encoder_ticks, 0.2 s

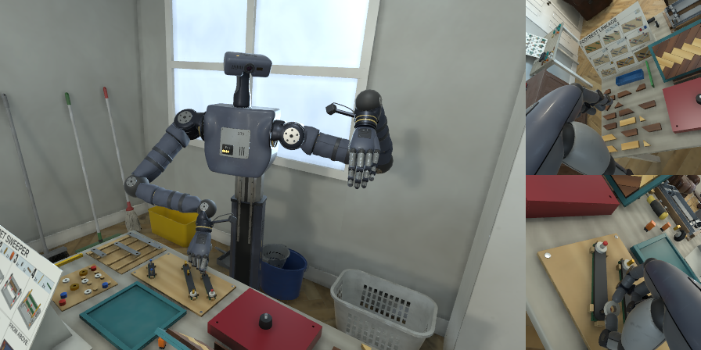R joints 42 26 -94 112 3 -79 83, 384 -5 40, 0 0 -100, 98 22 0, 7, tips 17 31 106, 18 62 107, 7 45 64, -10 42 58, -22 40 53. L joints 8 78 34 116 83 -99 19, 408 454 470, 0 0 -100, -100 0 0, 96, tips 15 12 123, 21 -106 124, 4 -106 125, -13 -107 122, -28 -104 102. Torso joints 784. Base. Camera 1260 415 718, -92 -24 -30, -27 96 6
2524,2339,982,3323,2087,1150,2993,7,17,31,106,18,62,107,7,45,64,-10,42,58,-22,40,53,2139,2938,2440,3367,2990,923,2265,96,15,12,123,21,-106,124,4,-106,125,-13,-107,122,-28,-104,102,784,0,0,2048

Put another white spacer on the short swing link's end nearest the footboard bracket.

2525,2338,983,3320,2094,1151,2990,3,17,33,105,19,58,106,7,45,64,-10,42,58,-21,40,53,2139,2938,2439,3366,2990,924,2265,96,15,12,123,21,-106,124,4,-106,125,-13,-107,122,-28,-104,102,784,0,0,2048
